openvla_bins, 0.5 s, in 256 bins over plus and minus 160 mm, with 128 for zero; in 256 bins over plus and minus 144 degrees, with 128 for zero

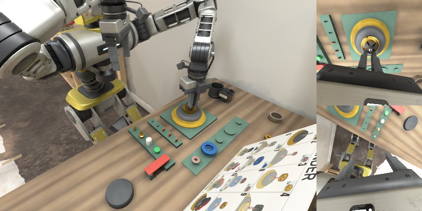R -115 -146 531, 1 78 63, -16 62 -77, 92. L 138 -8 673, 1 78 62, 92 -26 31, 13. Base. Camera 1289, -1 -78 -63

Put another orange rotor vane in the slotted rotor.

128 128 128 128 128 128 213 127 115 117 128 128 128 29 128 128 128
